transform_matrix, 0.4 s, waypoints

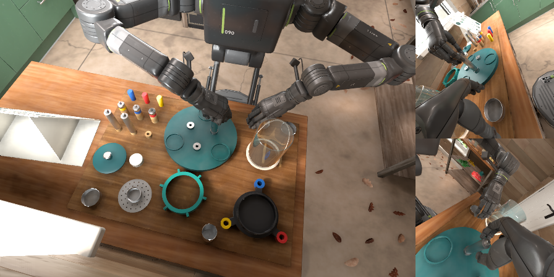R 435 -28 130, 0 -1 -100, -13 99 0, 29, tips 15 25 125, 23 69 126, 6 68 125, -10 41 65, -21 39 59. L 356 146 63, 0 0 -100, -39 92 0, 96, tips 15 12 123, 21 -106 124, 4 -106 125, -13 -107 122, -28 -104 102. Base. Camera 828 25 755, -44 -8 -89, -21 98 1
right matrix: -0.991 -0.133 -0.002 0.435 -0.133 0.991 -0.005 -0.028 0.003 -0.005 -1.000 0.130; gripper: 0.029; thumb: 0.015 0.025 0.125; index: 0.023 0.069 0.126; middle: 0.006 0.068 0.125; ring: -0.010 0.041 0.065; little: -0.021 0.039 0.059
left matrix: -0.920 -0.392 -0.001 0.356 -0.392 0.920 0.000 0.146 0.001 0.001 -1.000 0.063; gripper: 0.096; thumb: 0.015 0.012 0.123; index: 0.021 -0.106 0.124; middle: 0.004 -0.106 0.125; ring: -0.013 -0.107 0.122; little: -0.028 -0.104 0.102
base: 0.000 0.000 0.000

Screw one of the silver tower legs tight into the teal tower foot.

right matrix: -0.516 -0.857 -0.001 0.435 -0.857 0.516 -0.006 -0.026 0.006 -0.003 -1.000 0.129
left matrix: -0.920 -0.392 -0.002 0.356 -0.392 0.920 0.000 0.146 0.001 0.001 -1.000 0.063
